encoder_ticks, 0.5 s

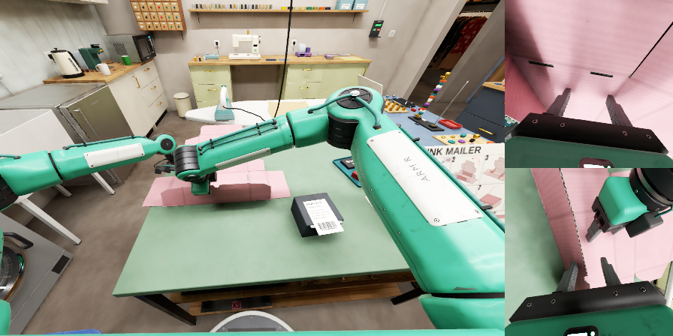R joints 103 -4 -107 94 73 -74 9, 558 157 74, 48 3 -88, 87 6 48, 45. L joints 91 49 -103 92 114 -56 128, 636 202 18, 4 -50 -87, 100 7 0, 69. Torso joints 524. Base. Head -1 41. Camera 137 1 523, 75 -1 -66, -1 -100 0
3224,2002,829,3116,2873,1206,2149,45,3079,2601,872,3094,3342,1409,3500,69,524,0,0,2048,2042,2519

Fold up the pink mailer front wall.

3264,2037,898,3178,2971,1143,2203,45,3074,2589,872,3073,3360,1383,3499,71,523,0,0,2048,2042,2519
